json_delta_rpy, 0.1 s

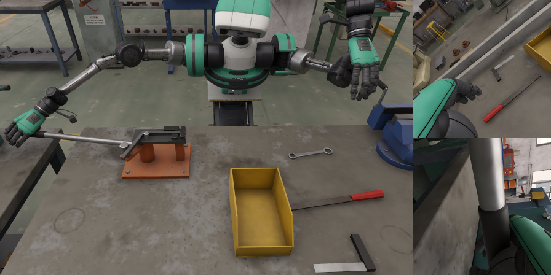R 485 -877 49, 10 -70 -70, 98 -6 19, 20, tips 15 30 124, 21 65 125, 4 65 125, -12 65 122, -27 68 109. L 568 264 326, 0 0 -100, -100 0 0, 96, tips 15 12 123, 21 -106 124, 4 -106 125, -13 -107 122, -28 -104 102. Camera 1269 -168 707, -77 1 -64, 1 100 0

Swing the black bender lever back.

{"right": {"grip": 0.06}}
